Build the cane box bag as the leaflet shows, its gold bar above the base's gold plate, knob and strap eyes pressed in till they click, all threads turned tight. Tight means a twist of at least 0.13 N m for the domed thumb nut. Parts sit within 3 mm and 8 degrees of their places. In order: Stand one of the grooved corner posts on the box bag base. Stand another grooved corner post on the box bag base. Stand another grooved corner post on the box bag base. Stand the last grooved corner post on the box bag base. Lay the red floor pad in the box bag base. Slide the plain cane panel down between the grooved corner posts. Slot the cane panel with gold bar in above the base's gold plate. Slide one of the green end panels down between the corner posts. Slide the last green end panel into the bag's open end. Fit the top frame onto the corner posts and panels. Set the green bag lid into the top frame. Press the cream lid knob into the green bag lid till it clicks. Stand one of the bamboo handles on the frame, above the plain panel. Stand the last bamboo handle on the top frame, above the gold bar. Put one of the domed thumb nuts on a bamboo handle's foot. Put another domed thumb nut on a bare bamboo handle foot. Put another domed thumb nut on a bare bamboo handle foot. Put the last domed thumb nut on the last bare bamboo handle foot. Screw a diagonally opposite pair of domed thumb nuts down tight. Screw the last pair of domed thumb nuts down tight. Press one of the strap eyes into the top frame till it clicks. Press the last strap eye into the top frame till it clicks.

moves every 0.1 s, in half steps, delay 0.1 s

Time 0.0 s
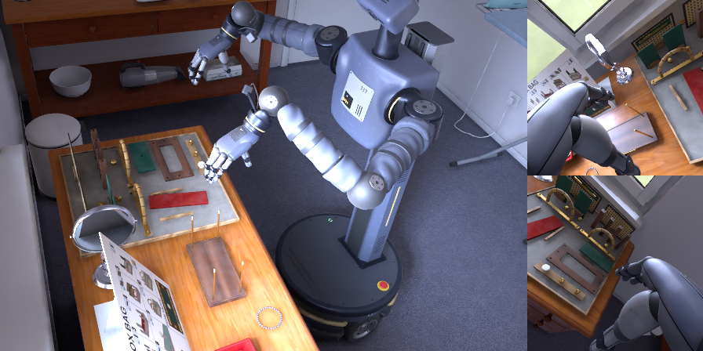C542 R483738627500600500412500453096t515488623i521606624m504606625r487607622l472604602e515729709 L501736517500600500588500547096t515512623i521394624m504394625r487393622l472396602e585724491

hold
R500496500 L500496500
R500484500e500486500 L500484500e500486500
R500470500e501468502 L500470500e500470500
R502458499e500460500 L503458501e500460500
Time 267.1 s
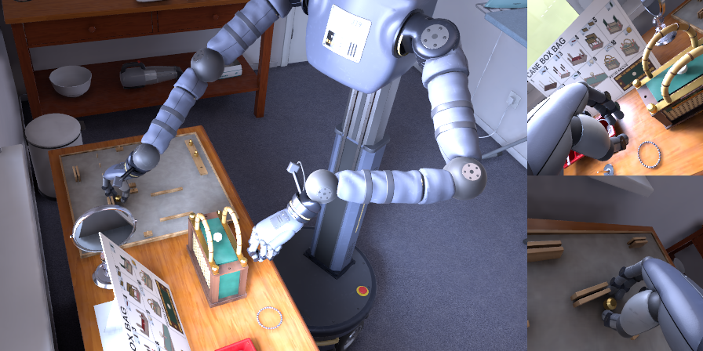C542 R420796545500600500411500547023t515528624i524565625m506566625r490540566l479539559e482704589 L527748458500600499592500539021t515471624i524435625m506436625r490459566l478461559e629692471

Rt500503500i500496500m500496500
Rt500504500i500495500
Ri500494500m500495500
Rt500503500i500494500m500495500
Rt500503500i500494499m500495500
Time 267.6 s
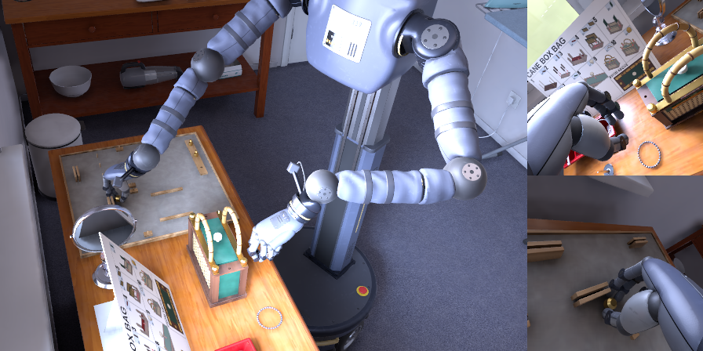C542 R420796545500600500412500547014t515531624i524560626m506561625r490540566l479539559e482704589 L527748458500600500592500539021t515471624i524435625m506436625r490459566l478461559e629692471

Rt500499500i499499499m500495500
Rt500503499i499497499m500499499
Rt501507498i499496499m500499498r500500497l500501498
Rl501500497
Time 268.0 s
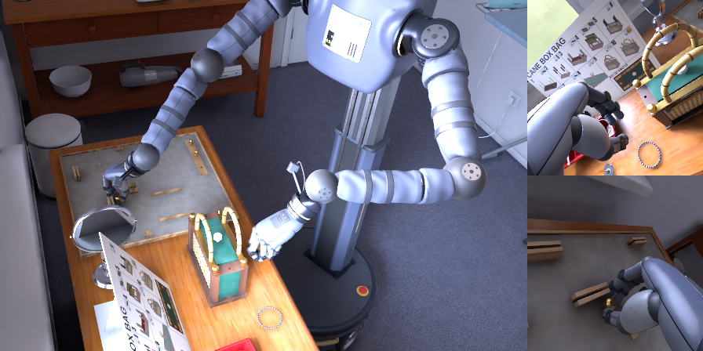C542 R420796545500600500412500547012t515532624i524558625m506558625r490540566l479539559e482704589 L527748458500600500592500539021t515471624i524435625m506436625r490459566l478461559e629692471

Rm500498499r500500497l501501497
Rt500505499r500500497l501501498
Ri499495499r500500497l500500498
Rm500497499r500500497l500500498
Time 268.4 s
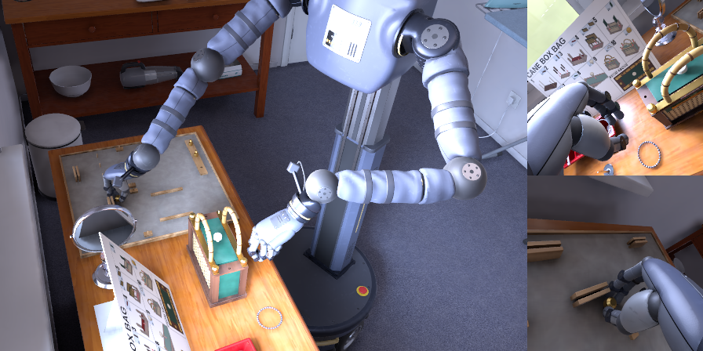C542 R420796545500600500412500547011t515533624i524558626m506559625r490540562l479540555e482704589 L527748458500600499592500539021t515471624i524435625m506436625r490459566l478461559e629692471

R500498500t501507498i499494498m500496499r500500497l500500498
R502482499t501509498l500501498
R507462495500498500500t501507498i499495498m500497499r500501498l500501498
R525446487500492500500t501506498i499497499m500498499e460482554
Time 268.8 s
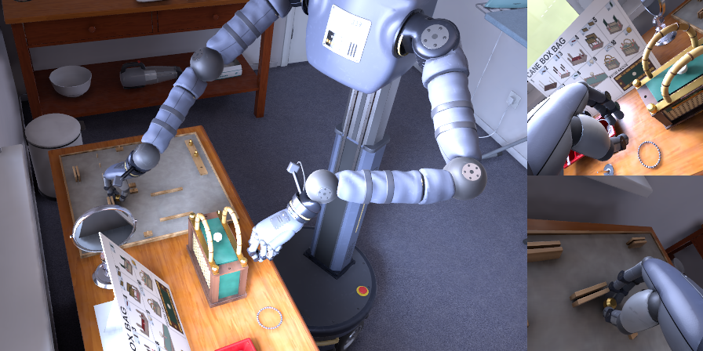C542 R420794545500600500412500547010t515533624i524557626m507558625r490540558l479540553e479703594 L527748458500600500592500539021t515471624i524435625m506436625r490459566l478461559e629692471

R549438477500484500500t501507498i499496499r499501499l500501499
R568442471500474500500t501508498m499497499r499501499
R579450466499468498500i499495498m499496498
R583456465502464499500i499494498r500501499
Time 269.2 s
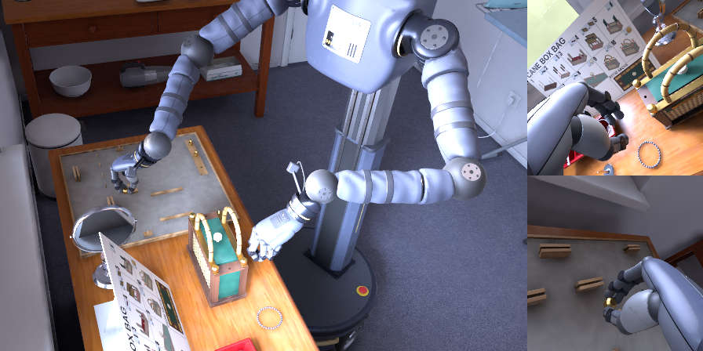C542 R432781539499600500406499533010t515533624i524558626m506558625r490541557l478541551e472700605 L527748458500600500592500539021t515471624i524435625m506436625r490459566l478461559e629692471

R584460462502462499500t501509498m500495498r500501499e489488515
R586464461500460500500m500496499r500501499e491488508
R586468461499458498500e495494504
R587470460501458497500e497494497
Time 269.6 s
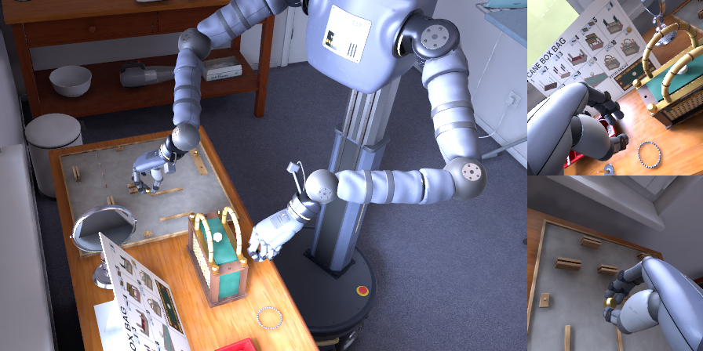C542 R450773531499600500400499504009t515533624i524557626m506558625r490542556l478542551e471698607 L527748458500600500592500539021t515471624i524435625m506436625r490459566l478461559e629692471

R587468460500458500500t500508498m500497499e498494490
R589470460500458500500t500506498i499495499m500498499e500496485
R589474460500460500500r500500501e504498479
R587474460499462498500e506498473 L500500500
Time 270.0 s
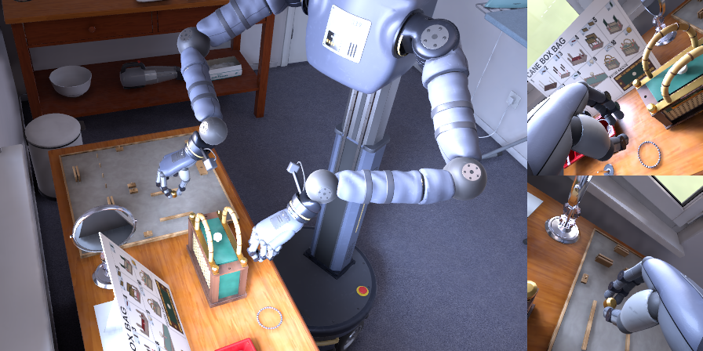C542 R470766522499600500404499473010t514533624i524557626m506558625r490542556l478542551e471698604 L527748458500600500592500539021t515471624i524435625m506436625r490459566l478461559e629692471

R587474460499466498500i499496498e508500468
R586478461500470500500e514504461
R578482464502476499500e518504460
R560490472502486499500e518506466
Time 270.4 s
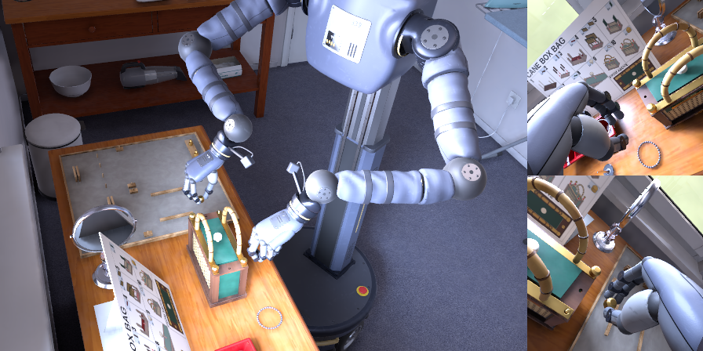C542 R488761514499600500413499450010t514533624i524557626m506558625r490542557l478542551e474698596 L527748458500600500592500539021t515471624i524435625m506436625r490459566l478461559e629692471

R542498480499494498500e515508474
R520500491
hold
R498500501
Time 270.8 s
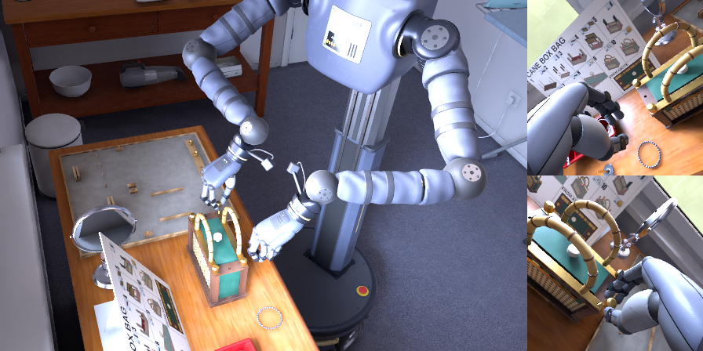C542 R496760510500600500416500446010t514533624i524557625m506558625r490542557l478542551e475699593 L527748458500600500592500539021t515471624i524435625m506436625r490459566l478461559e629692471

hold
R502502499
R503506497
R506512493
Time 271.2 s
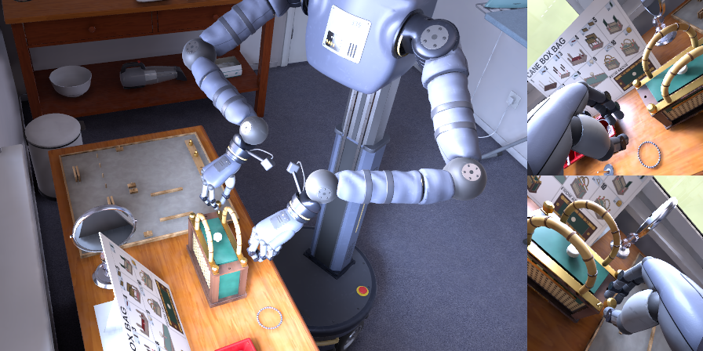C542 R496761510500600500416500446010t514533624i524557625m506558625r490542557l478542551e476699592 L527748458500600500592500539021t515471624i524435625m506436625r490459566l478461559e629692471

R506510493
R504506494t502507498m500497499l500500501
hold
R500502500
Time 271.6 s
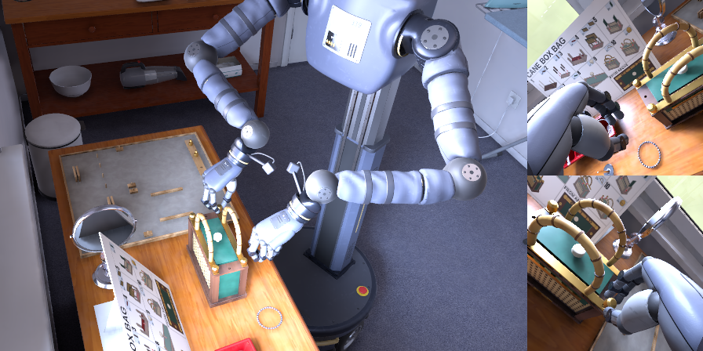C542 R497763508500600500416500446010t515533624i524557626m506558625r490542557l478542552e477700591 L527748458500600500592500539021t515471624i524435625m506436625r490459566l478461559e629692471

R500504500
R500504500
R501504502
R501506502
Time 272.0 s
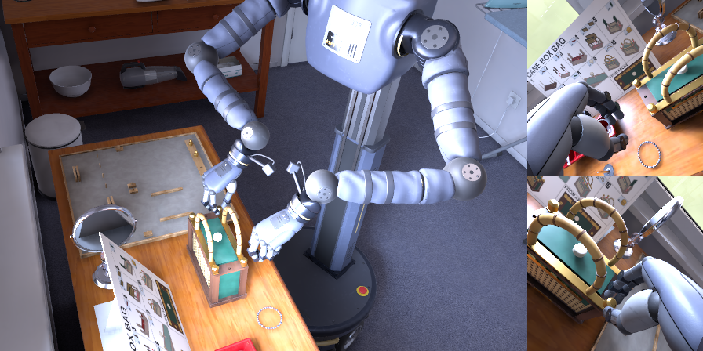C542 R497763508500600500416500446010t515533624i524558626m506558625r490542557l478542552e477700591 L527748458500600500592500539021t515471624i524435625m506436625r490459566l478461559e629692471

R501508502501500502500
R501508502t501507498
R498508501t501508498i499494498m500496498l501500499
Rt501509498r500501499
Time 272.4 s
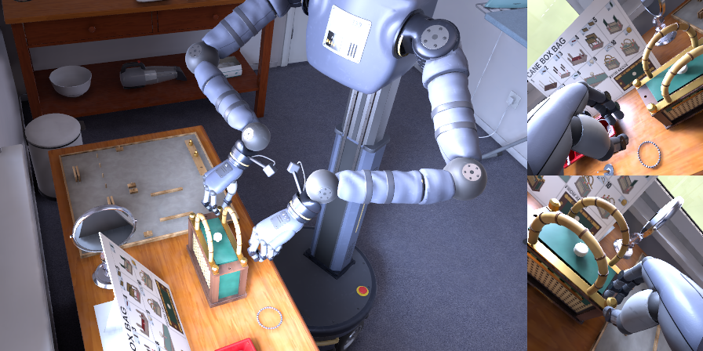C542 R497764508499600500416499446009t515534624i524558626m506557625r490542557l478542552e478701591 L527748458500600499592500539021t515471624i524435625m506436625r490459566l478461559e629692471

hold
Rm500497499
hold
Le499516509
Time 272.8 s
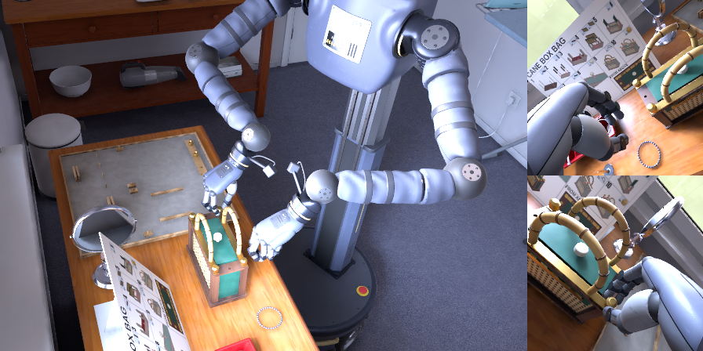C542 R497764508499600500416499446009t515533624i524557625m506557624r490543556l479542551e478701591 L527748458500600500592500539021t515471624i524435625m506436625r490459566l478461559e629692471

Le501534522
Le497544529
Le496546530
Le492546532
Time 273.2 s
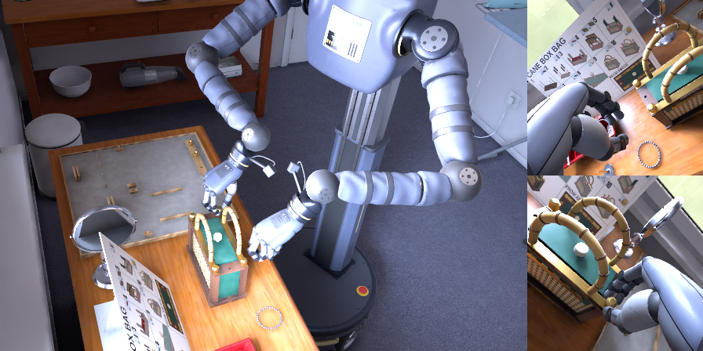C542 R497764508499600500416499446009t515533624i524557625m506557624r490543556l479542551e478701591 L527748458500600500592500539021t515471624i524435625m506436625r490459566l478461559e629700476

Le491546534
Le488544538
Le488536533
hold
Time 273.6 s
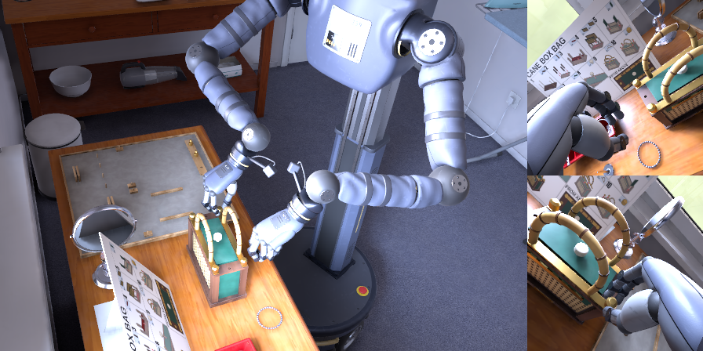C542 R497764508500600500416499446009t515533624i524557625m506557624r490543556l479542551e478701591 L527748458500600500592500539021t515471624i524435625m506436625r490459566l478461559e627709484

hold
hold
R499506503t500508498i499495499m500498500 L476496499500492500500
R500506504500496500500t500503499i500498500m500499500 L452492501500480500500
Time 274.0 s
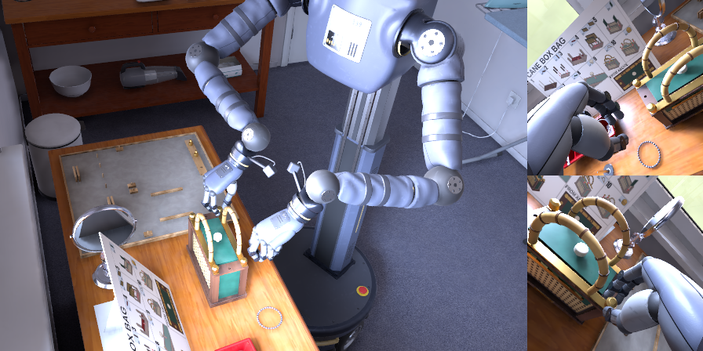C542 R497764508499600500416499446009t515533624i524557625m506557624r490543556l479542551e478701591 L527748458500600499592500539021t515471624i524435625m506436625r490459566l478461559e625710485

R500508504500470500500t500499500i500501500m500501500 L438502503500468500500
R499506503500442500500t501498500i500502499m500501499 L434514504500460500500
R498500501500428500500t500497500i500504499m500502499e458460533 L434522504500456500500
R500498500499430498500t500496500i500504500m500504500 L438526503500454500500
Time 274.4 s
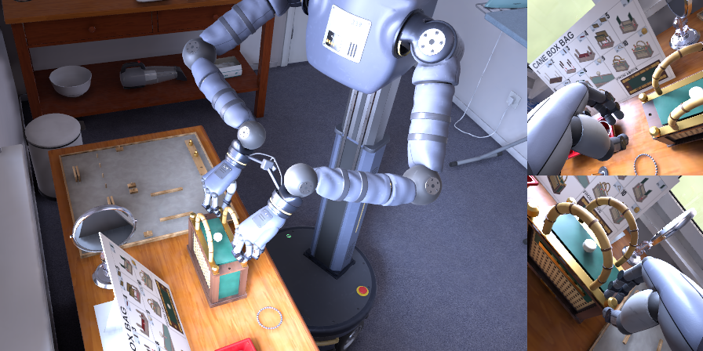C542 R497765509499600500435499424013t516531624i525559625m506559624r490543556l479542551e472696596 L513749458500600500579500561021t515471624i524435625m506436625r490459566l478461559e609714490

R500498500499456498500 L440530502500456500500
Rt500499500i500504500m500503500r500499502l500499501 L442532503499460498500
Ri499503500m500502500r500498504l501497503 L453536503497470499500
R500498500500500500500r500500504l500498505 L468536501498480501500
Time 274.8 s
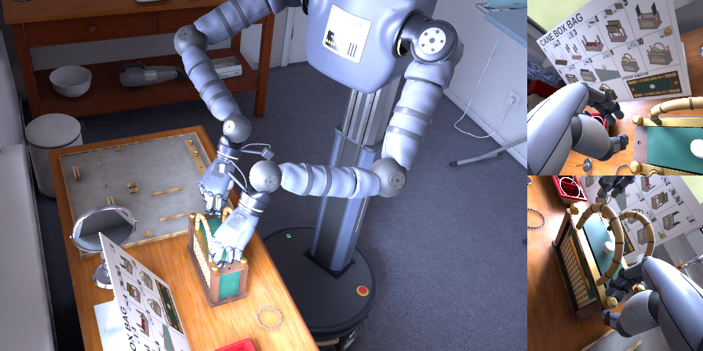C542 R497765509500600500457500410020t515528624i525564625m506563625r490542558l478541552e469693599 L500755459500600501557499582021t515471624i524435625m506436625r490459566l478461559e592715497

Rr500500504 L485522500498490501500
R502500499m500501500r500500502l500500503
Rm500501501r500500502
Rr500500502l501500502
